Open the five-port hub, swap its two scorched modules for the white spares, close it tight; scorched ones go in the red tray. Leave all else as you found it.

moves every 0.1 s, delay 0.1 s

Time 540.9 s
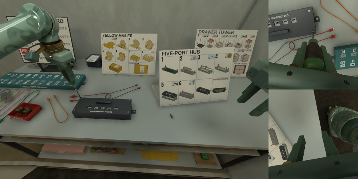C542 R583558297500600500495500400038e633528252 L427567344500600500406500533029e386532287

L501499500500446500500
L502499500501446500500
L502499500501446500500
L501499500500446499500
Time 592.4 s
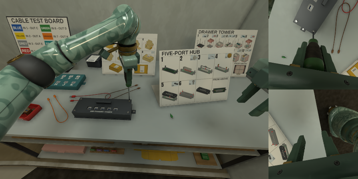C542 R583558298500600500495500400038e633529252 L494567341500600500461500592029e432533308

L500499499500445500500e498484498
L500498499501445499500
L500499499501445499500
L500499499500445500500
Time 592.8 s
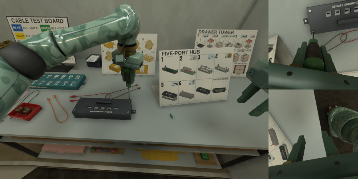C542 R583558297500600500495500400038e633529252 L494567340500600500405500532029e430526307

L501499499500444500500
L501498500501445499500
L501498500501445499500
L500499500500445500500
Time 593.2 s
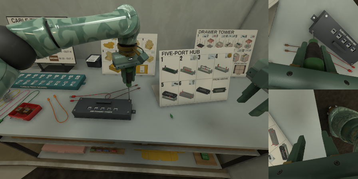C542 R583558298500600500495500400038e633528252 L495567340500600500414500449029e430517305

L500499500500445500500
L500499500500445500500
L500499500500445499500
L500498500501445499500
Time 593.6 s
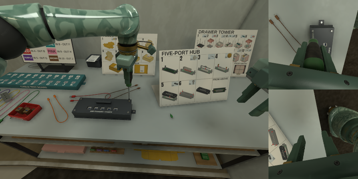C542 R583558298500600500495500400038e633529252 L495567341500600500482500402029e432509303

L500498500501445500500
L499499500500444500500e505489495
L499499500500449499500e501497499
L499499500500469499500
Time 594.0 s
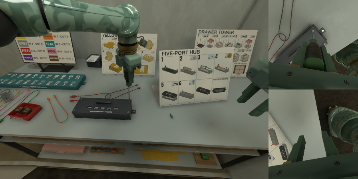C542 R583558297500600500495500400038e633528252 L495567341500600500563500422029e435503300

L500499500500490500500
hold
hold
L499501500500500500500
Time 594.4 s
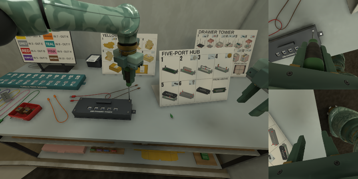C542 R583558298500600500495500400038e633529252 L495567341500600500582500443029e435503300

L499503500
L500506500
L500507500500503500500
L500504499500522500500
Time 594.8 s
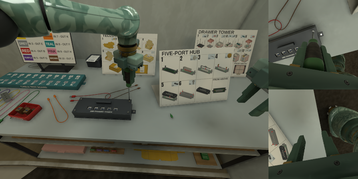C542 R583558298500600500495500400038e633529252 L495569342500600500582500443029e435504301

L500502498500541500500
L500502498500550501500
L500502498499552501500
L500502498499552501500
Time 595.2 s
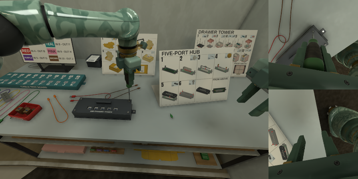C542 R583558298500600500495500400038e633529252 L495569341500600501543501410029e433509303

L500502498499552500500
L499502498499551500500
L499502498499552500500
L499502498499552500500
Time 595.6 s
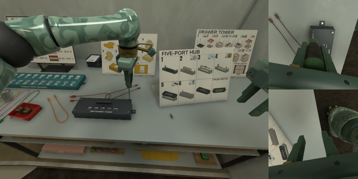C542 R583558298500600500495500400038e633529252 L495569341500600501467501406029e431517305

L499502498499548501500
L499502499499529500500
L499502499499510500500
hold
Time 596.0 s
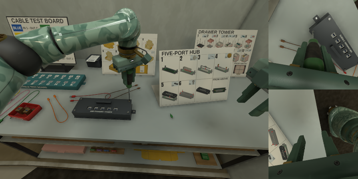C542 R583558298500600500495500400038e633529252 L495569341500600501417501444029e430523307

hold
L500502499499521501500
L499503499499542501500
L498503499499548501500
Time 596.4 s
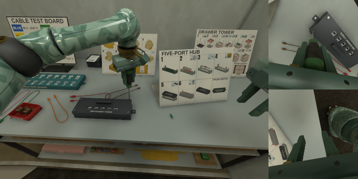C542 R583558298500600500495500400038e633529252 L495569341500600501410500457029e430525307

L498503499499549500500
L498503499499549501500
L498503500499550501500
L498503500499550501500
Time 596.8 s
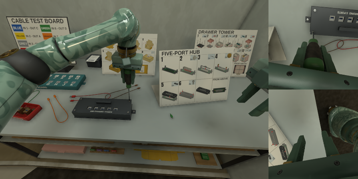C542 R583558298500600500495500400038e633529252 L494569341500600501404500528029e431532308

L498503500499547501500
L498503500500530501500
hold
hold
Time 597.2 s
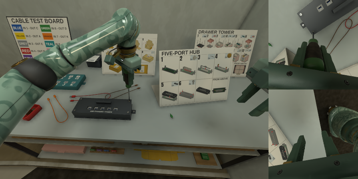C542 R583558298500600500495500400038e633529252 L494569341501600500436500577029e432537308

hold
L499503500499519501500e501500500
L499503501499536501500e501500500
L499503501500541501500
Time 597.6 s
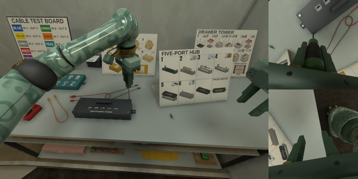C542 R583558298500600500495500400038e633529252 L494569341501600500445500584029e432537308

L499503500500539501500
L499503500500526501500
hold
hold
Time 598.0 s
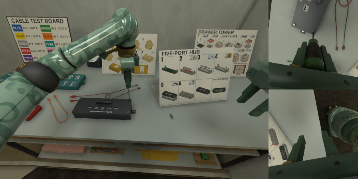C542 R583558298500600500495500400038e633529252 L493569341501600500490500599029e433539308

hold
L500488500
L500475500500500501500
L499470498501479500500
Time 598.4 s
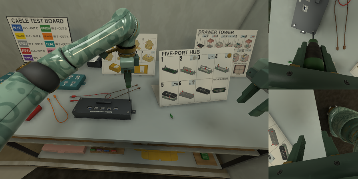C542 R583558297500600500495500400038e633528252 L494569341500600499491501600029e433539308

L499478494502456500500
L499493495501445500500
L500496497500444499500
L500496495500444499500
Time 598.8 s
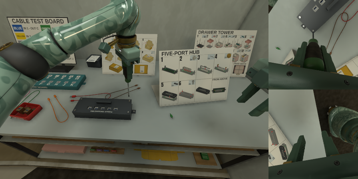C542 R583558298500600500495500400038e633529252 L493561340500600501440499580029e432526308

L499495492500445499500
L499496491500445499500
L499498493500444500500
L500498493500444500500
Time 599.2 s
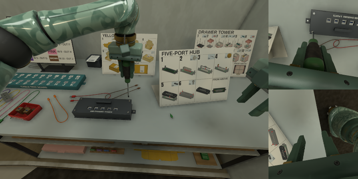C542 R583558298500600500495500400038e633529252 L493559337500600500400500506029e429516305

L500498492501445500500
L499498492501445500500
L499498492500444499500
L500499492500444499500e503475488
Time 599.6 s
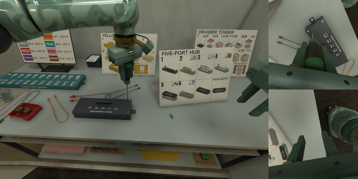C542 R583558298500600500495500400038e633529252 L493559334500600501430500428029e428506301

L500499492500444500500e505474486
L500498492500445500500e504481489
L500498493500444499500e502488493
L499499493500444499500e499492495
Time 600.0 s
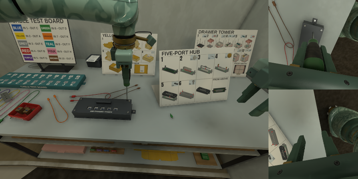C542 R583558297500600500495500400038e633529252 L493559331500600500509500400029e430496296

L499500492500444500500e498497498
L500500492500444500500e498498498
L500500492500444500500e498497497
L500500493500444500500e497496496
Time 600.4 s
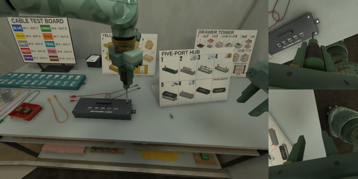C542 R583558298500600500495500400038e633529252 L493559328500600500582500443029e429493294

L499501493500444499500e498496497
L499501492500444500500e498497498
L500502492500444500500e498498498
L501503494501445500500e502492494
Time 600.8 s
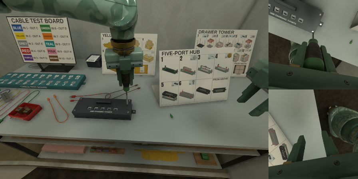C542 R583558298500600500495500400038e633529252 L493560325500600500597500526029e428492293

L500504495501444500500
L500504495500443499500
L500505496500448499500
L499508498500468500500
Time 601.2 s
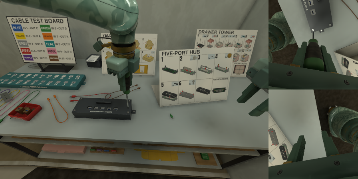C542 R583558298500600500495500400038e633529252 L493562323500600500543500590029e431486289

L499510499
L500507500500499500500
hold
hold
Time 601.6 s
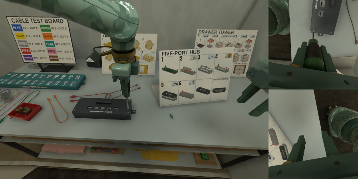C542 R583558298500600500495500400038e633529252 L493565322500600500516500599029e434484288

hold
L499502500
L498505500
L499504500501499500500
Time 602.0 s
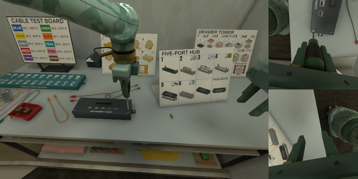C542 R583558298500600500495500400038e633529252 L493566322500600500516500599029e434485288

L500503500
L500504499500500500500
L500506499500504500500
L500504500500525500500
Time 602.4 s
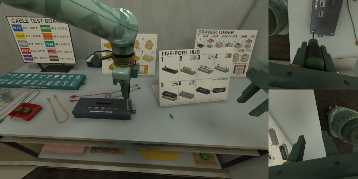C542 R583558298500600500495500400038e633529252 L493568323500600500517500599029e434485289

L500503501499547500500
L501503501499557500500
L501503500499559500500
L501503500499558500500
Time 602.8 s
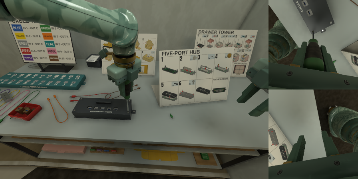C542 R583558298500600500495500400038e633529252 L493568323499600501576500565029e430492293

L501504500499558500500
L501504499499559500500
L501504499499559500500
L500503499499558500500
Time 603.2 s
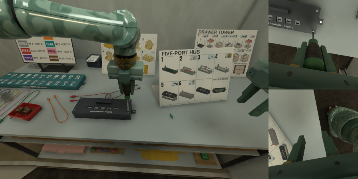C542 R583558298500600500495500400038e633529252 L494569323499600501598501481029e426502299

L500503498499558500500
L500503498499559500500
L499503498499559501500
L499503499499558501500
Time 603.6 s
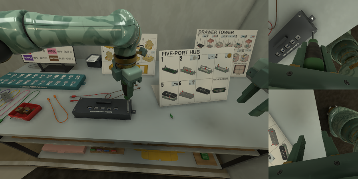C542 R583558298500600500495500400038e633529252 L494569322500600501547501412029e423513303

L499503499499558501500
L499503499499559501500
L499503499499559501500
L498503499499558501500
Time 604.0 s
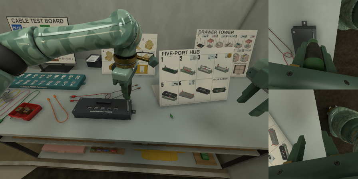C542 R583558298500600500495500400038e633529252 L494569322500600500461500408029e423522305

L498503499500558500500
L498504500500559500500e505528504
L499504500500559501500e505524503
L499504500500558501500e503515501
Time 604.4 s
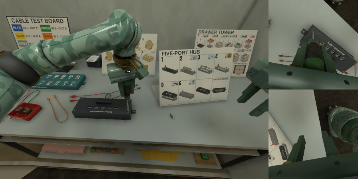C542 R583558297500600500495500400038e633528252 L493568322500600500404500473029e424532307

L499504500500559500500e500507500
L499504501500559500500e499503500
L499504501499558501500e500504500
L500504501499559501500e500505500
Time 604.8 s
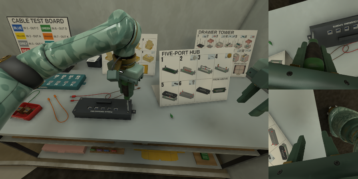C542 R583558298500600500495500400038e633529252 L493569322500600500418500558029e425535308

L500504501500559500500e500503500
L500504501500558500500e499504500
L500504501500559500500e502512501
L500504501499559501500e506520501
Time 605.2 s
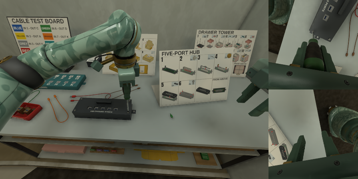C542 R583558298500600500495500400038e633529252 L493569322500600500494500600029e425535308

L501504501499555500500
L500504500500533499500
L500504499500512499500
hold
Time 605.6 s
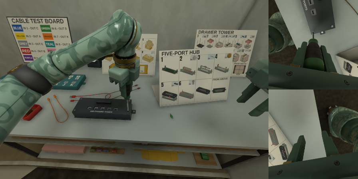C542 R583558298500600500495500400038e633529252 L493569323500600500554500584029e427541308

hold
L499498500
L498494499500496499500
L499493499500477500500
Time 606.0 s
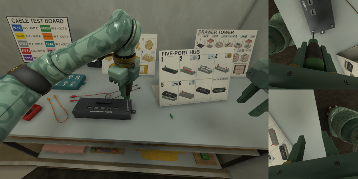C542 R583558298500600500495500400038e633529252 L493568323500600500554500584029e427541308

L499496498500456500500
L499498498501447499500
L499499498501446499500e493482498
L500499498500446500500
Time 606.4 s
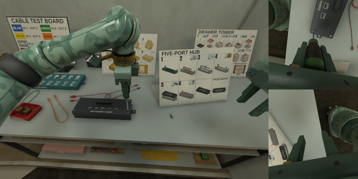C542 R583558298500600500495500400038e633529252 L492567322500600500491500600029e424533307

L501499498500446500500
L501499498501447499500
L500499498501447499500
L500499499500446499500
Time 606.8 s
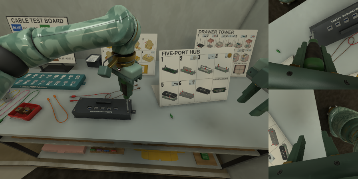C542 R583558297500600500495500400038e633528252 L493567321500600500420500560029e422524306

L501499499500446500500
L502499499500446500500
L502499499500446500500
L501499500501446500500
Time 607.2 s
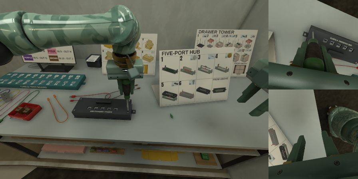C542 R583558297500600500495500400038e633528252 L493567321500600500402500481029e422514303

L501499501501446500500
L501498501500446499500
L501498501500446499500
L501499500500446500500
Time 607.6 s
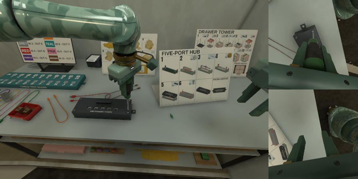C542 R583558297500600500495500400038e633528252 L494567322500600500449500414029e424504300

L500499500500446500500
L500499501501446500500e510477488
L499499501501446500500e509482490
L499499501500446499500e503492495
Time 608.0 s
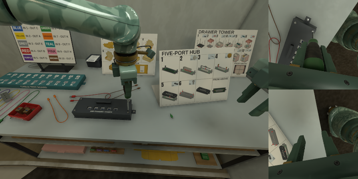C542 R583558298500600500495500400038e633529252 L494567322500600500529501404029e428495295

L499500501500446499500e500499499
L499499501500446500500e498502501
L499499500500446500500e498502501
L498499500501446500500e499500500
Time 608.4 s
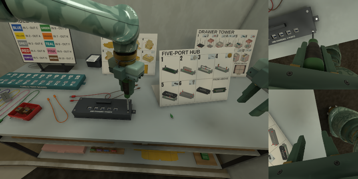C542 R583558297500600500495500400038e633529252 L494567323500600500591500458029e429493294

L498499500501446500500e498500500
L498499499500445499500e499500500
L498500499500445499500e499498498
L499499499500446500500e501496497
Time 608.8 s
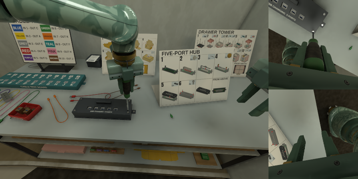C542 R583558297500600500495500400038e633528252 L493567323500600500592500539029e429493294

L499499498500450500500
L499499499501469500500
L500499499501490500500
hold
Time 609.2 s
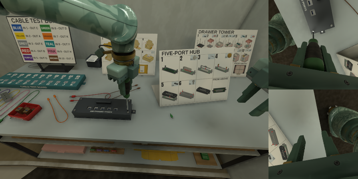C542 R583558297500600500495500400038e633528252 L493567323500600500555500584029e430490292

L499500500500500500500
hold
L500501499
L501503499
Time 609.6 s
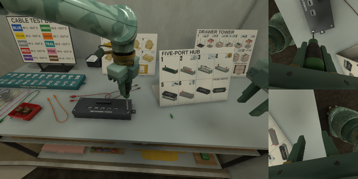C542 R583558297500600500495500400038e633528252 L493567323500600500554500584029e430490292

L500505500
L500506500500504500500
L500504500500523500500
L500503500500544500500
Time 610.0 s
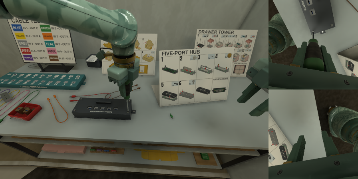C542 R583558297500600500495500400038e633529252 L493569323500600500561500580029e430491293

L500503500499554500500
L501503500499556500500
L501503500500556501500
L501503499500556500500
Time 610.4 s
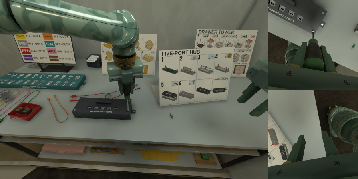C542 R583558297500600500495500400038e633529252 L493569323500600500599500511029e426499298

L500503499499556500500
L500503499499556500500
L500503499499556500500
L500503498500555501500
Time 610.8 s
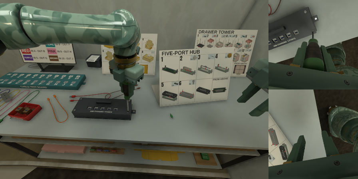C542 R583558297500600500495500400038e633528252 L494569322500600500574500432029e424509302

L499504498500555501500
L499504499499556501500
L499504499499556501500
L499504499499556501500e501528506
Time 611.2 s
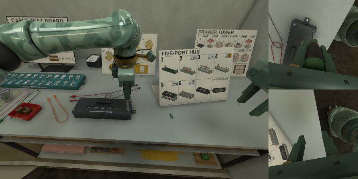C542 R583558297500600500495500400038e633529252 L494569322500600501498501400029e423518305

L499504499499556501500
L499504499499556501500
L498504499499555500500
L498504500499556500500e504527503
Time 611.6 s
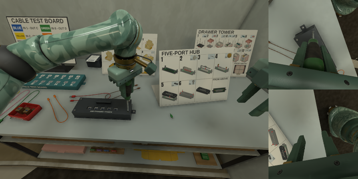C542 R583558298500600500495500400038e633529252 L494569322500600500424500435029e424528307

L499504500499557500500e503522502
L499504500500556500500e500510500
L499504499500556500500e499506500
L499504500500556501500e500505500
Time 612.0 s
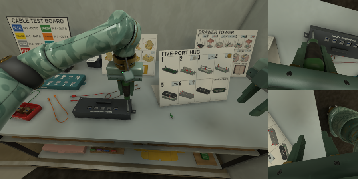C542 R583558298500600500495500400038e633529252 L493569322500600500401500515029e425535308

L500504501499556501500e500504500
L500504501499556501500e500503500
L499504500500556500500e499503500
L500504500500556500500e499503500
